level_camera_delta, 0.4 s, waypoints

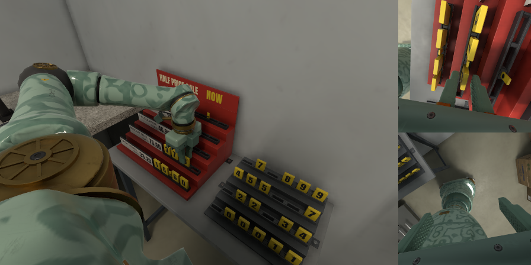R 286 126 -78, 0 100 0, 56 0 -83, 110. L -45 462 453, 0 100 1, 63 -1 78, 22. Base. Head 56 38. Camera 553, 0 62 78, 100 0 0

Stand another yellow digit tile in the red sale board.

R500500500 L500492499500500500501 B500500500 E500500
